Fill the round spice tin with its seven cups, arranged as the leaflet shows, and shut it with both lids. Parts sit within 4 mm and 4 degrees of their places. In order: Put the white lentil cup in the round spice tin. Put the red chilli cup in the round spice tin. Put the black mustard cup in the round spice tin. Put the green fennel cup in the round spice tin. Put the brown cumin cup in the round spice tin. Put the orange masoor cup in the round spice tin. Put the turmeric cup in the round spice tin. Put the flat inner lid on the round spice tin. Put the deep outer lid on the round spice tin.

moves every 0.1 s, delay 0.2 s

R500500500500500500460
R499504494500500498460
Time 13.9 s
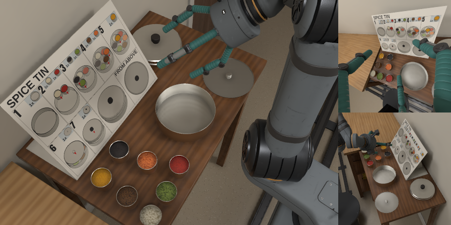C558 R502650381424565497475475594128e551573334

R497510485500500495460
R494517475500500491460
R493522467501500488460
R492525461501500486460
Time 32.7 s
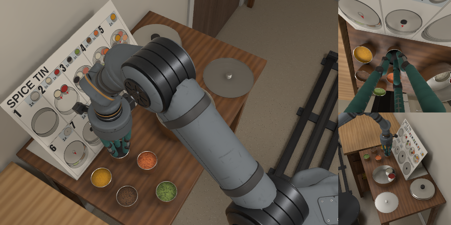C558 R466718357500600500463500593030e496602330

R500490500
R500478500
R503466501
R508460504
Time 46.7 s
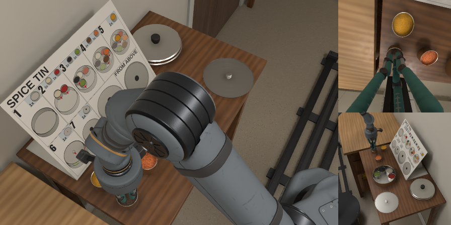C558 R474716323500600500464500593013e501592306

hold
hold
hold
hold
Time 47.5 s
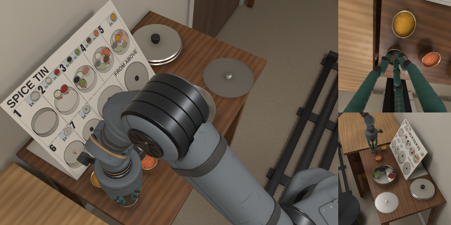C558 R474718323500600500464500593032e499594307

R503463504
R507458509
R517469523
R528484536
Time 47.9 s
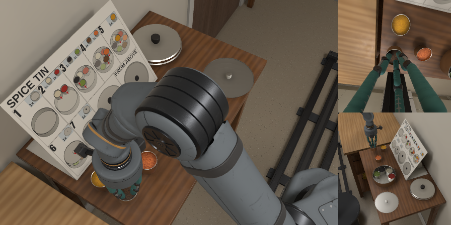C558 R475706324500600500464500593032e504588305

R534494544
R535498545
R535500544
R535500543
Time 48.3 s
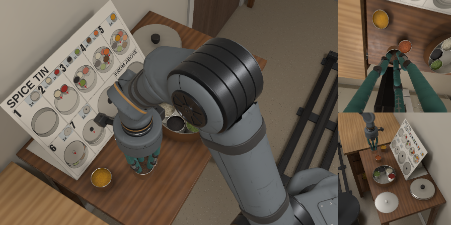C558 R487699340500600500464500593032e513582311

R536500544
R536500544
R535500544
R535500543
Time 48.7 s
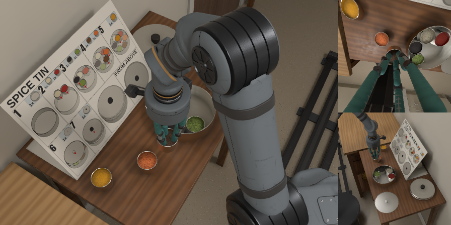C558 R502700359500600500464500593032e520582324

R535500543
R534500543e517507528
R530502539e515509526
R525505531
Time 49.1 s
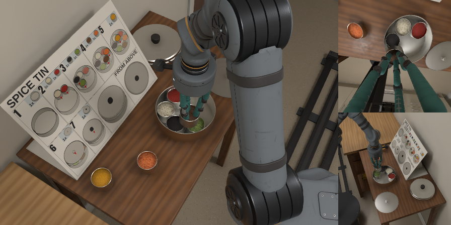C558 R517699378500600500463501593032e528583338

R517508521
R510508512
R504505504
R501501501
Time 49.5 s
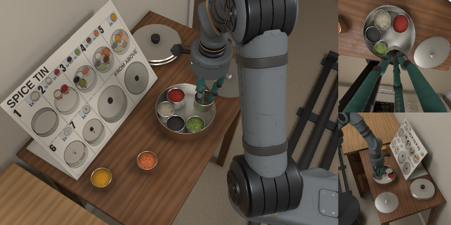C558 R526702390500600499464501593032e533587349

hold
hold
hold
R500507500
R500514499
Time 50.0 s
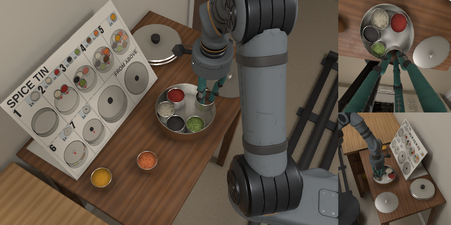C558 R527703391500600500464500593032e534588350

R500518498
R500518498
R501518497
R502517497
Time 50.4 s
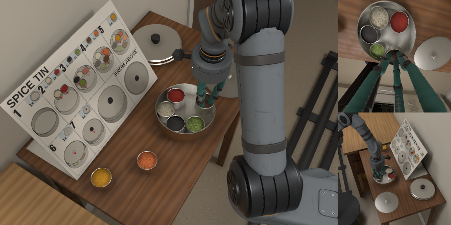C558 R527708391501600500464500593032e533591353

R501514498
R500510499
R500505499
hold
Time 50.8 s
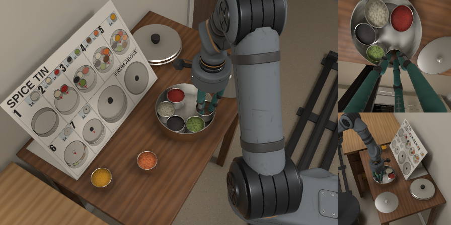C558 R527715390501600500464500593032e533595356

R500500500
hold
R500500501500500500490
R500500500500500500490
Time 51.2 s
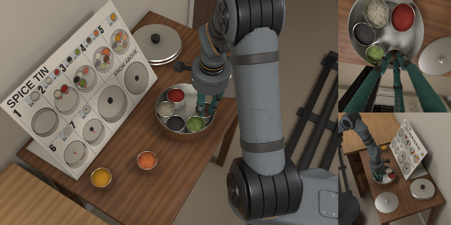C558 R527717389500600500464500593032e533595356

R500500500500500501490
R500500500500500501484
R501500500500500500500
hold
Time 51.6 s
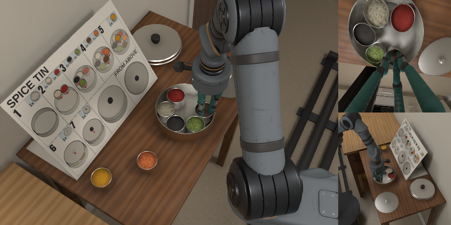C558 R527717390500600500464500593022e533595356

R500498500
R499488499
R496478496
R484477484
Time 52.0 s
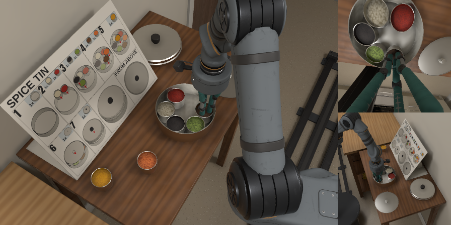C558 R527716390500600500464500593012e533595356

R471482472
R463491465
R460497463
R460500462
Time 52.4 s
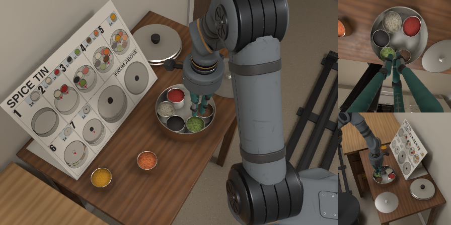C558 R519707381500600500464500593012e530589347

R460500462
R460500461
R461501462
R465503466
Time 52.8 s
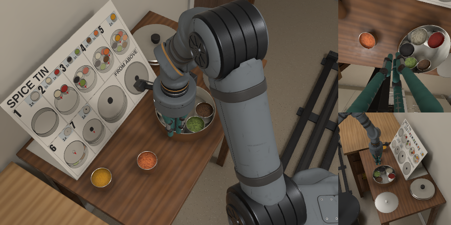C558 R504707366500600500464500593012e520587334

R470505472
R480508481
R489509489
R495505495
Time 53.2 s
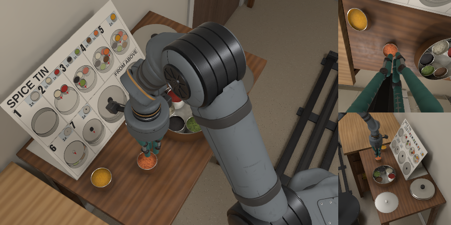C558 R487709350500600500464500593012e511588324

hold
R500500500
hold
hold
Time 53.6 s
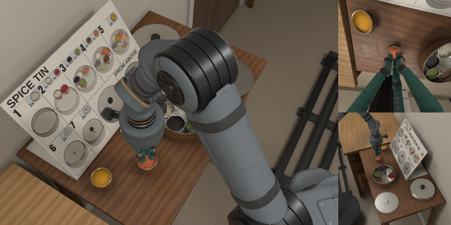C558 R486710348500600500464500593012e509590323

R501507500
R501513500
R500515500
R500513500
R500510500
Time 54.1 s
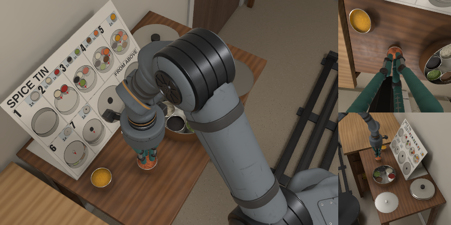C558 R486713348500600500464500593012e508591324

R500506500500500500522
hold
hold
R500500500
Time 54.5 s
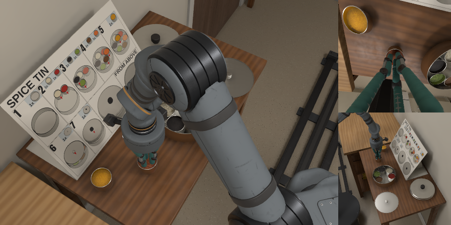C558 R486718348500600500464500593012e506594326

hold
hold
R500499500
R500490500
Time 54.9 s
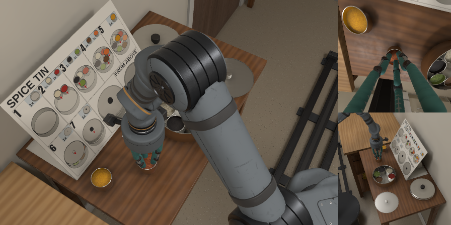C558 R486718349500600500464500593031e506594326

R500479500
R501468502
R504462505
R512468518500500500500
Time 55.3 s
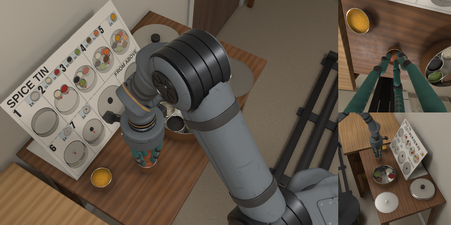C558 R486713349500600500464500593031e508591324

R520478531
R526490540
R528497543
R528500543
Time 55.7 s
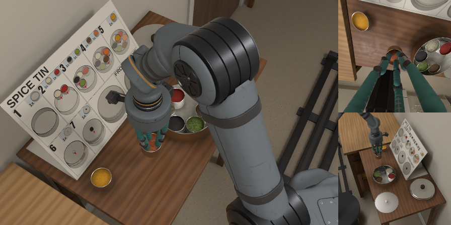C558 R491700356500600500463500593031e515584323

R528500543
R528500543
R529500542
R528500542
